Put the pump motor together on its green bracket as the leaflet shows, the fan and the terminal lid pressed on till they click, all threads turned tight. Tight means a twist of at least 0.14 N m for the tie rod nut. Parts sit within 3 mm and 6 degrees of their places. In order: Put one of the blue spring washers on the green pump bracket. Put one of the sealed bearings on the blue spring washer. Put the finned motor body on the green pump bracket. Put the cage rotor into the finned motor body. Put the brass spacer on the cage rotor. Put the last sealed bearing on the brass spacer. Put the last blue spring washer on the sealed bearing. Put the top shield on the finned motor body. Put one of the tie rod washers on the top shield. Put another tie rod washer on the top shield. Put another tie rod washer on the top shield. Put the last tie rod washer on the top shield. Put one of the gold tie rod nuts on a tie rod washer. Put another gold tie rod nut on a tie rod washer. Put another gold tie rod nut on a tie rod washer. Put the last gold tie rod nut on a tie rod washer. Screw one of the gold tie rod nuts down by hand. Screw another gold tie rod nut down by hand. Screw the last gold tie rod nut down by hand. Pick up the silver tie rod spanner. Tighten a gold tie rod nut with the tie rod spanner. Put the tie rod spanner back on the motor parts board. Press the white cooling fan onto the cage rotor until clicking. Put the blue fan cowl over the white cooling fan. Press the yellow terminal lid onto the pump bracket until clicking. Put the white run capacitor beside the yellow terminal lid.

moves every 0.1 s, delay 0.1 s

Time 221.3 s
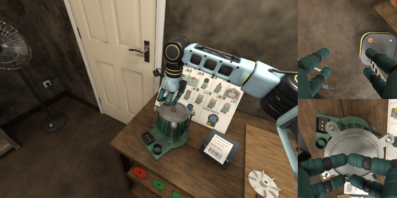C539 R519589353500600499565501576000t518494608i519507608m481511609r481489609e579545306 L391582274500600500599500517056t519536631i519464631m481463631r481536631e375561207 E491539

R465505511501497500500
R474508509
R482510507
R490513504501499501500
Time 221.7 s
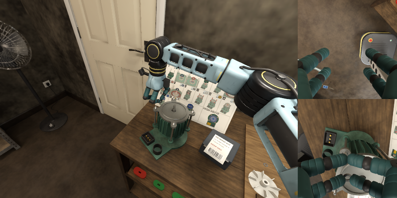C539 R507590357501600499563500578000t518494608i519507608m481511609r481489609e565545309 L391582273500600500599500517056t519536631i519464631m481463631r481536631e375561206 E491539

R495514502
R499511500
hold
R501502499
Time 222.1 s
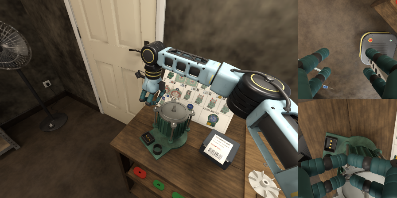C539 R503595358500600499562500578000t518494608i519507608m481511609r481489609e562547310 L391582273500600500599500517056t519536631i519464631m481463631r481536631e375561206 E491539

hold
hold
R501502500497500496500
R500505500494500493500
R499507500492500490500
